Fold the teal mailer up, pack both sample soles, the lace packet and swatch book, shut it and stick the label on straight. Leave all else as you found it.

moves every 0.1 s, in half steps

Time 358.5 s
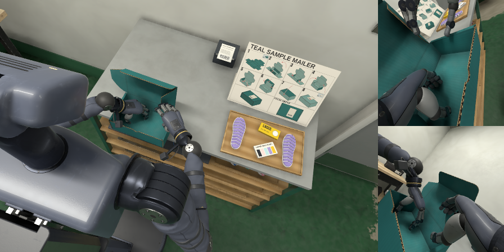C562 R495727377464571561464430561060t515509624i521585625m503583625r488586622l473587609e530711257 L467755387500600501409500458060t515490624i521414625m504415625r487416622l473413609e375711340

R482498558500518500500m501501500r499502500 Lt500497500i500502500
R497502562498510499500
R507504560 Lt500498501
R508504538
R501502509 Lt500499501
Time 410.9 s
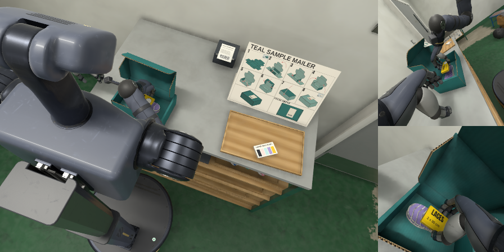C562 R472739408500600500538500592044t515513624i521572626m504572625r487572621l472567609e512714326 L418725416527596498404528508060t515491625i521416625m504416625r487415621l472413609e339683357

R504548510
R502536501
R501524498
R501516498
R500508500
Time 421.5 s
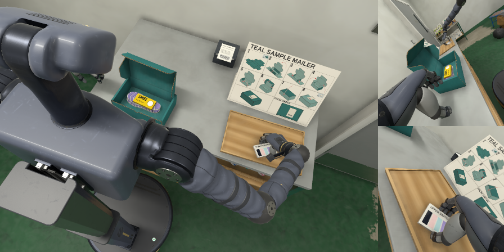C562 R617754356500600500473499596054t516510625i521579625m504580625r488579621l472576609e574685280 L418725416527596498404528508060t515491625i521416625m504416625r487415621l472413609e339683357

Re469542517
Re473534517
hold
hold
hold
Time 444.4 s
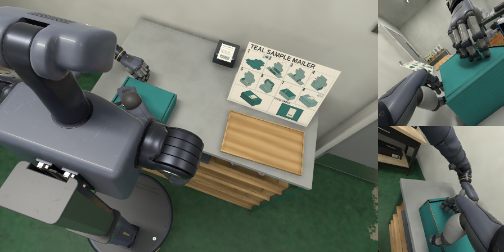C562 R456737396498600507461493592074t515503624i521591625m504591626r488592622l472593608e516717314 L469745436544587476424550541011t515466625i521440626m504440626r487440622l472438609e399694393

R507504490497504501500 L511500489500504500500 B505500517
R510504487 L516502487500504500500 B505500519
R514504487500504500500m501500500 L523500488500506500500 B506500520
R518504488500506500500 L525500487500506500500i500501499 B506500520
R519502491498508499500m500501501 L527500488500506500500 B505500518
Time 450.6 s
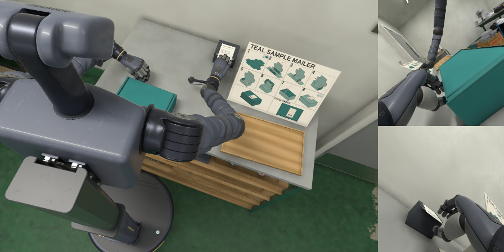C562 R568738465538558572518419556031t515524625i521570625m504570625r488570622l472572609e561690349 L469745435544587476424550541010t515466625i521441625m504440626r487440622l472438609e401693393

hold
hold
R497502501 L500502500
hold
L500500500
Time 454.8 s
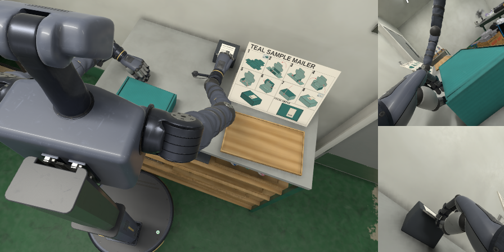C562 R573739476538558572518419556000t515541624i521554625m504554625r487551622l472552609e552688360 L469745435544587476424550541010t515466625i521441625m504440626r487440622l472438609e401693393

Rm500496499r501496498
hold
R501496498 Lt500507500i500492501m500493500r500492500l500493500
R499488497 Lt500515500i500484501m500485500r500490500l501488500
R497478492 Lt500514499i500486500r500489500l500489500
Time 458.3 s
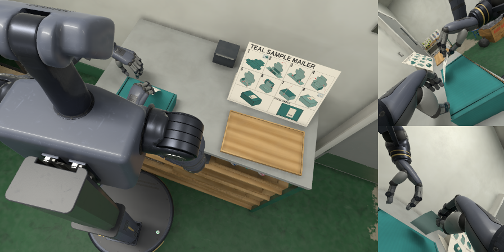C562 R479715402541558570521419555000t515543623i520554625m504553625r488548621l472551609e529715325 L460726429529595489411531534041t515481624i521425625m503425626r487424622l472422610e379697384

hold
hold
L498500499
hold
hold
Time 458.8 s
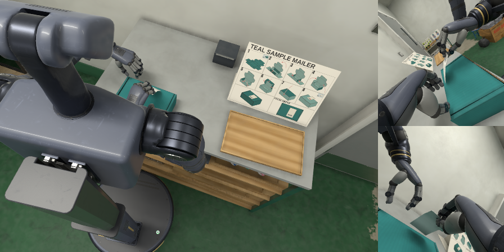C562 R479715402541558570521419555000t515543623i520554625m504553625r488548621l472551609e529715325 L460726429529595489411531534041t515481624i521425625m503425626r487424622l472422610e379697384

hold
R500514500
R502528501
R500530496
R497528488503500499500 L500498500
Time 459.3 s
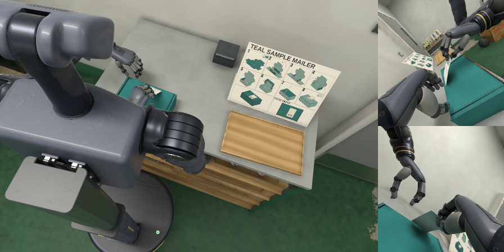C562 R479721402541558570521419555000t515543623i520554625m504553625r488548621l472551609e529715324 L460726429529595489411531534041t515481624i521425625m503425626r487424622l472422610e379697384

R493526482
R490524478503500499500t500509497m500496498
R490524478503500499500 L500500500
R493524480503500499500
R498514488
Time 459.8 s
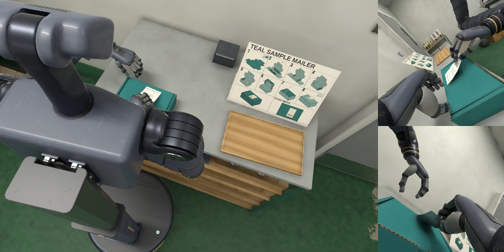C562 R477727396542556572520417553000t515542624i520554625m503553625r488548621l472551609e528716320 L460726429529595489411531534041t515481624i521425625m503425626r487424622l472422610e379697384

R499504497
hold
R500500500
R500502500 L506500496501500503500
R501508498498496495500 L533502479505500513500
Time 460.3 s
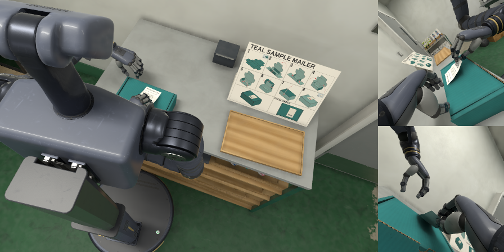C562 R477728396542556572520417553000t515542624i520554625m503553625r488548621l472551609e527716320 L460726429528595489411530534041t515481624i521425625m503425626r487424622l472422610e379697384

R501516498498494490500 L563504459509500524500
R502520496499496493500 L576508450511500526500
R502520496499498497500 L577512448511500526500
R500520496 L571522450509500524500
R498518495 L564528458507500518500
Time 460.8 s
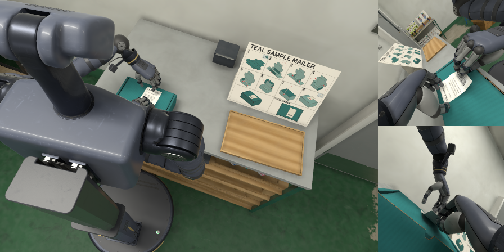C562 R477733396542555572514417554000t515542624i520554625m503553625r488548621l472551609e528716319 L478730417505600498407505535041t515481624i521425625m503425626r487424622l472422610e390698387

R499512497 L538528473504500510500
L513522490
L501518498
L498514499
L500512500
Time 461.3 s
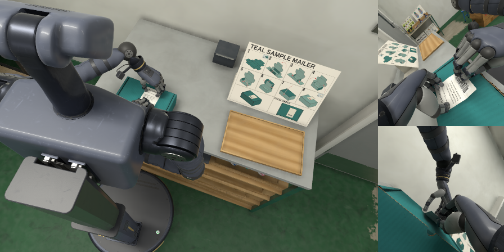C562 R477734395542555572514417554000t515542624i520554625m503553625r488548621l472551609e528716319 L483736413500600500406501535041t515481624i521425625m504425625r487424622l472422610e395699386

L500512500
Rm501496498r500498499
Lm501498500
L497510501
Lt499499501m501498501
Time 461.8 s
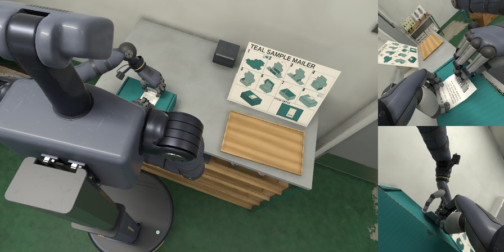C562 R477734395542555572514417554000t515542624i520554625m504553624r487548621l472551609e528716319 L483736413501600500406500535041t516482624i521425625m504425625r487424622l472422610e395699386

Rt500507497i500495498m500497498r500499500e501500507 Lm500498501
R499498502497500501500t500502499i500498499m500499499r501500500
R499494502493500501500t500499500i500501500m500501500r500501500l500501500
R499494502492500503500t500498500i500502500m500503500r500503500l500503500 Lt499500500
R499496502495500502500t500497500i500504500m500504500r499504500l500504500 L497512501500500500500
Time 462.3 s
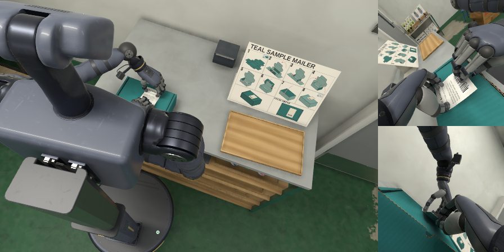C562 R476733395542558570515420558000t515540624i520555625m504555624r487549621l472553609e528716320 L483736413500600500406500535041t515481625i521425625m504425625r487424622l472422610e395699386

R499496502495502502500t500496500i500505500m500505500r500505500l500505500
R500496500t500490500i500507500m500507501r500510500l500509500 Lm499498501
R498498490497500501500t500489500m500506501r500509500
R493498480497500501500t500490500r500510501l500508500 Lt498501500
R486496461496500500500t499493500
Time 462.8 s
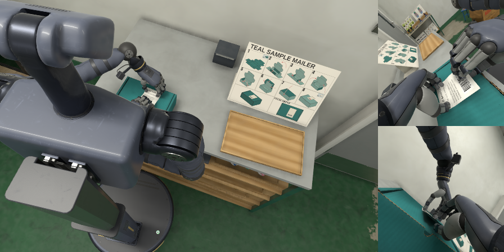C562 R476733392542561568516422560020t515528624i520563625m504563625r487562621l472564609e528716318 L483736413500600500406500535041t516481624i521425625m504425625r487424622l472422610e395699386

R483490449495500502500t499498500i501501500m500501500e488504458 L498510499
R493476440493502506500t500502500e493502440 L497500501
R512460436490502509500t500504500e506496424 L496488498
R556462439492504509500e545484419 L492484479
R599472447496504509500 L486486457t501500500m501501500
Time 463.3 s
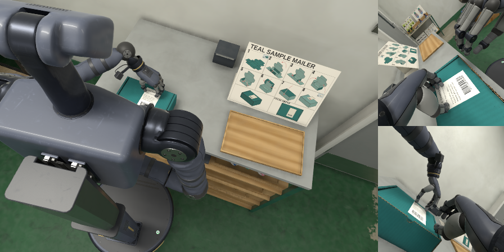C562 R479726377539568562522428565019t515529624i521564625m504564625r487564622l472566609e531715301 L482734412500600500406500535043t514482625i521425625m503423626r487424622l472422610e393699386

R616484458499502508500 L486500457
R617492471498502504500 L488510471
R617498485497502501500e612434483 L495520487m500501499
R610500492496502498500 L497524497
R569500497 L500516500
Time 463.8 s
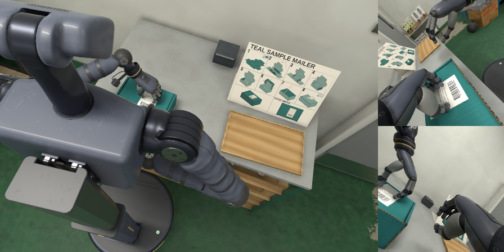C562 R513723370537571560525430567019t515530624i521564625m504564625r487564622l472566609e561699293 L480736405500600500406500535042t515482624i521425625m504425625r487424622l472422610e389701382

R522500499498500499500 L497508501
L497498501t500499500
L495488496m500499501
L490482478t500499500
L485486459
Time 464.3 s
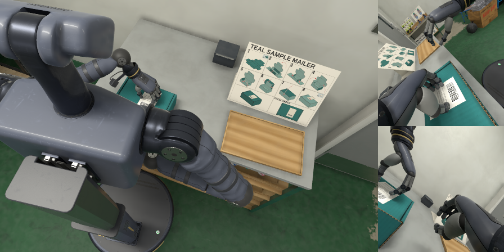C562 R513724370537572559525431568019t515530624i521564625m504564625r487564622l472566609e564697293 L478734401500600500406500535042t515482624i521425625m504424626r487424622l472422610e388701381

L486498457
L489510469
L495520487
L497524497
L500516500
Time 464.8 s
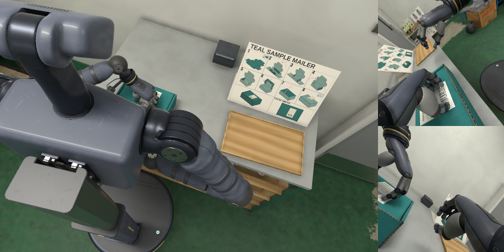C562 R513723370537571559525431568019t515530624i521564625m504564625r487564622l472566609e564697293 L477736396501600500406500535041t515482624i521425625m504425625r487424622l472422610e384703377

hold
hold
hold
hold
hold
R502500501t500490500i500509500m500509500r500510500l500510500 L497490501t500509500i500491500m500490500r500491500l500492500
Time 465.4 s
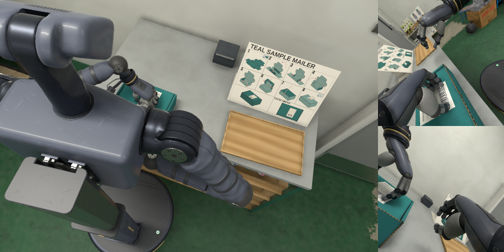C562 R513724370537571559525431568019t515530624i521564625m504564625r487564622l472566609e563697293 L477736396500600500406500535042t515482624i521425625m504425625r487424622l472422610e384703377

Rt500482500i500518500m500517500r500515500l500517500 L496470500t500520499i500483500m500481500r500484500l501488499
Rt500476500i500524500m500523500r500521500l499520500 L491460505500498500500t500525499i500477500m500474499r500479500l501483496
Rt500474500i500525500m500522501r500525500l500519497 L476466509t500522499i500478499m500478500r500478500l500486495
Rt500474499i500525499m500526500r500525500l501518494 L448472519498496499500l499488494
Rl501513495 L424476531498492499500r500492499l499492496
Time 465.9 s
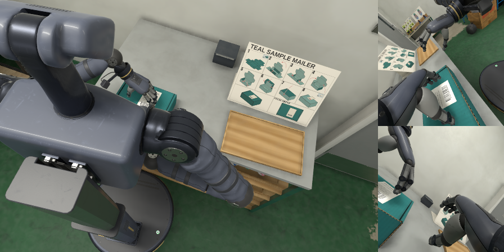C562 R514724370537571559525431568086t515496624i521599625m504596626r487597622l472595607e564696293 L471728398500600500406500534096t515511623i521395624m504394625r487395622l473401605e379700379

Rr500509499 L406480538500490500500
Rr500504499l500504498 L398484541500490500500e421474481
Rl500503498 L400488540500490500500e427474478
Rr500501500 L408490537499490502500
L416492538499490502500
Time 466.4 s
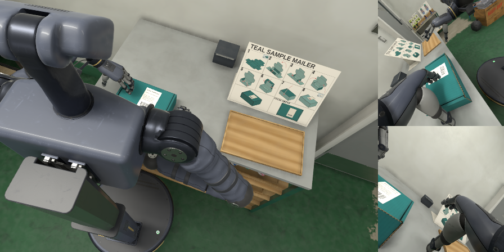C562 R513724370537571559525431568096t515488623i521606624m504606625r487607621l472604602e564697293 L444724409500600500403500524096t515512623i521394624m504393625r487393621l472396602e358693374

R500500500 L420496540499490502500
Rl500499501 L421496542500490500500
L420496544500490500500
Rl500500501 L419498546499490502500
L427500543499490502500
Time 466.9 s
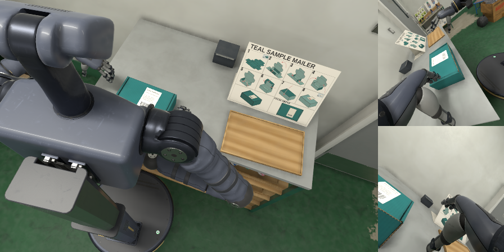C562 R513723370537571559525431568096t515488623i521606624m504606625r487607621l472604603e564697293 L422722421500600500401500515096t515512623i521394624m504393625r487393621l472396602e346685370

L456500527500492500500
hold
L500500500
hold
hold
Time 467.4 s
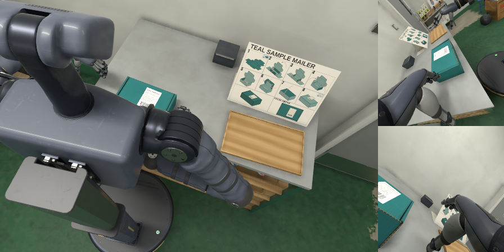C562 R513724370537571559525431568096t515488623i521606624m504606625r487607621l472603603e564697293 L416722424500600500401500511096t515512623i521394624m504393625r487393621l472396602e344683369

hold
hold
L503500499
hold
hold
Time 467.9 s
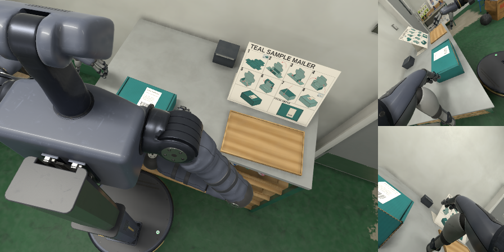C562 R513724370537571559525431568096t515488623i521606624m504606625r487607621l472603603e564697293 L416722424500600500401500511096t515512623i521394624m504393625r487393621l472396602e344683369

hold
hold
hold
hold
hold
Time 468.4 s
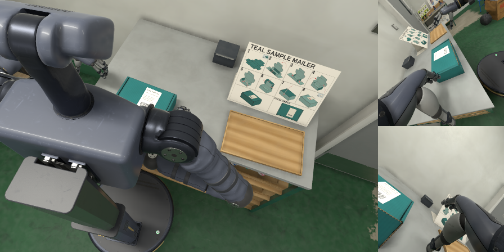C562 R513724370537571559525431568096t515488623i521606624m504606625r487607621l472603603e564697293 L416722424500600500401500511096t515512623i521394624m504393625r487393621l472396602e344683369

hold
hold
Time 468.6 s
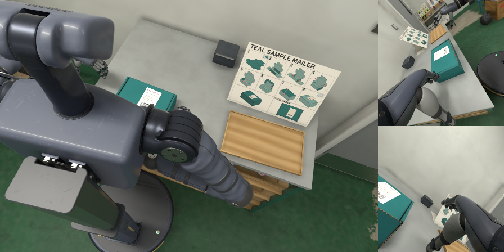C562 R513724370537571559525431568096t515488623i521606624m504606625r487607621l472603603e564697293 L416722424500600500401500511096t515512623i521394624m504393625r487393621l472396602e344683369

hold
hold
hold
hold
hold
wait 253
done
